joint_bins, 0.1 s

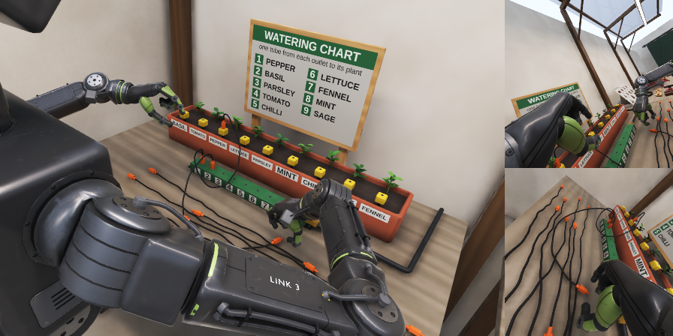R joints 54 52 -63 92 93 -59 -44, 486 -206 41, 0 0 -100, 33 94 0, 26, tips 16 18 106, 16 76 108, 6 43 74, -10 40 66, -22 39 59. L joints 26 56 -20 108 123 -40 -44, 482 165 253, 26 -72 -64, -45 50 -74, 22, tips 15 -21 124, 16 -73 125, 7 -43 74, -10 -40 66, -21 -39 59. Torso joints 414. Base. Camera -97 -470 664, 70 45 -56, 58 -81 8

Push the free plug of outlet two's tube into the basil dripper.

128 126 128 126 127 129 128 67 128 130 128 129 126 128 128 128 128 128 128 128 128 128 128 128 128 128 128 128 128 128 58 128 128 128 128 128 128 128 128 128 128 128 128 128 128 128 128 128 128 128
